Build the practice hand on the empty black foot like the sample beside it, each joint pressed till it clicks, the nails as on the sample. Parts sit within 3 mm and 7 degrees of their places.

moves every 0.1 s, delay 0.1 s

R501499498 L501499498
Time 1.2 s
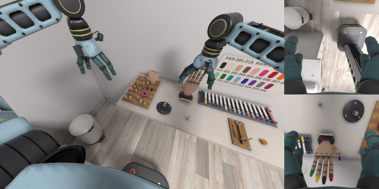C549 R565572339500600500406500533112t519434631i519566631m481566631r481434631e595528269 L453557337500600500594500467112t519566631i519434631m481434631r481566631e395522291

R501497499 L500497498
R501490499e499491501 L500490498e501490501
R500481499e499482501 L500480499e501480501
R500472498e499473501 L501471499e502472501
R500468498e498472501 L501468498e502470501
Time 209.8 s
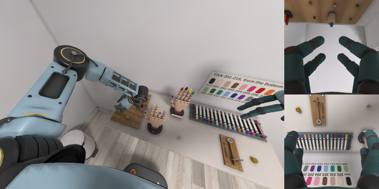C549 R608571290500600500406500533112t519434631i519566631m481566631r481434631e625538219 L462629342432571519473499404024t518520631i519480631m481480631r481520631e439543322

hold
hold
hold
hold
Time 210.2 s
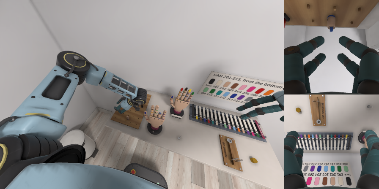C549 R608572290500600500406500533112t519434631i519566631m481566631r481434631e625538219 L461630342432571519473500404024t518520631i519480631m481480631r481520631e439544323

hold
L497507500
L494514501
L492520501e496515500
L491521501e493520500
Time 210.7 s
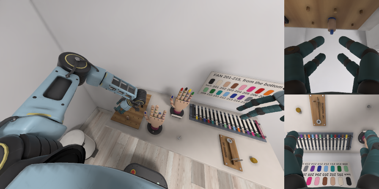C549 R608571290500600500406500533112t519434631i519566631m481566631r481434631e625538219 L460634342432571519473500404024t518520631i519480631m481480631r481520631e439546323

Re500500501 L492518501e493518500
L493514501
hold
hold
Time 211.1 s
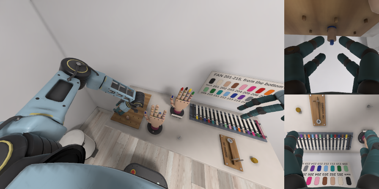C549 R608571290500600500406500533112t519434631i519566631m481566631r481434631e625538219 L458639343432571519473500404024t518520631i519480631m481480631r481520631e437551322

L499501499
Lt500495500i500504500m500505500r500495500
hold
Lt500495500i500504500
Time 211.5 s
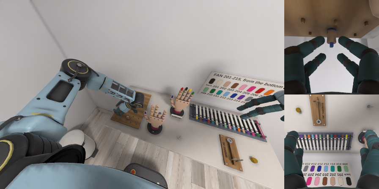C549 R608572290500600500406500533112t519434631i519566631m481566631r481434631e625538219 L458639343432571519473500404017t518516631i519483631m481484631r481516631e437551322

Lt500495500i500504500m500505500r500495500
Lt500495500i500504500m500505500r500495500
Lt500499500i500499500r500495500
Lm500505500r500495500
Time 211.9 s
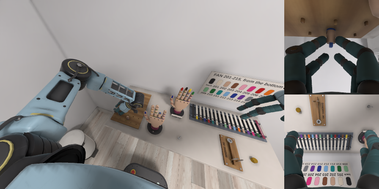C549 R608572290500600500406500533112t519434631i519566631m481566631r481434631e625538219 L458639343432571519473500404014t518513632i519484631m481489631r481511631e437551323

Lm500505500r500495500
Lm500505500r500495500
Lm500505500r500495500
Lt500488495i500517494m500515492r500485492
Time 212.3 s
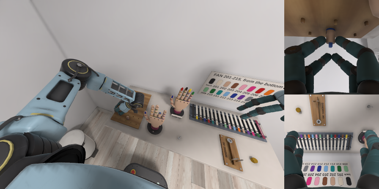C549 R608572290500600500406500533112t519434631i519566631m481566631r481434631e625538219 L458639343432571519473500404015t518514631i519482631m481493631r481507631e437551322

Lt500477488i500533482m500530479r500470479
Lt500470481i500542470m500539466r500461466
hold
Lt500473483m500537468
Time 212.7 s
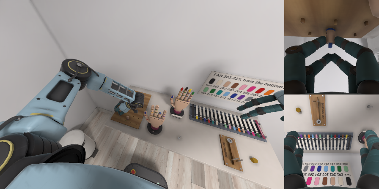C549 R608572290500600500406500533112t519434631i519566631m481566631r481434631e625538219 L458639343432571519473500404009t518510630i519485630m481495630r481504630e437551322

hold
Lr500463468
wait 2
L499496499t500468477i500547459m500542456r500458456
L500489499501499500500t500466476i500548457m500543454r500457454
L503472498500492500500i500548456m500543454r500457453
L507455496500483500500
